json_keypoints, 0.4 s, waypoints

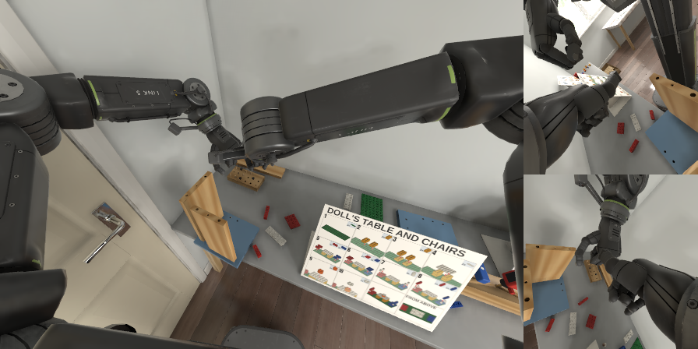R 443 74 1206, 0 0 -100, 96 30 0, 0, tips 61 70 62, 16 25 76, 4 26 63, -7 22 61, -14 23 76. L 507 156 1145, 1 0 -100, 46 89 0, 0, tips 62 -73 57, 17 -33 55, 4 -34 53, -8 -32 49, -11 -24 60. Base. Camera 134 14 1531, 68 8 -73, 12 -99 0
{"right": {"points": [443.6, 74.1, 1325.5, 433.7, 71.5, 1205.5, 452.8, 77.4, 1205.5], "thumb": [60.5, 69.9, 61.9], "index": [15.8, 24.8, 75.6], "middle": [4.2, 25.7, 63.0], "ring": [-7.0, 22.4, 60.5], "little": [-14.2, 23.3, 76.0]}, "left": {"points": [505.6, 156.4, 1264.6, 511.2, 165.3, 1144.7, 502.0, 147.6, 1144.6], "thumb": [62.0, -72.6, 57.3], "index": [17.1, -33.4, 54.9], "middle": [4.3, -33.8, 53.4], "ring": [-8.1, -32.5, 48.7], "little": [-11.5, -24.5, 60.3]}, "base": [0.0, 0.0, 0.000]}

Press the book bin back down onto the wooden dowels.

{"right": {"points": [444.9, 71.9, 1325.0, 434.9, 69.5, 1205.1, 454.0, 75.4, 1205.0], "thumb": [62.0, 72.2, 57.6], "index": [15.8, 25.8, 67.4], "middle": [4.2, 30.6, 56.4], "ring": [-8.0, 26.6, 54.1], "little": [-10.9, 25.0, 73.3]}, "left": {"points": [506.8, 154.0, 1264.3, 512.1, 163.2, 1144.4, 502.8, 145.5, 1144.3], "thumb": [61.3, -71.6, 58.1], "index": [17.1, -34.6, 53.7], "middle": [4.3, -33.8, 53.3], "ring": [-8.6, -32.1, 48.7], "little": [-11.9, -25.7, 55.1]}, "base": [-57.1, -7.4, 0.178]}
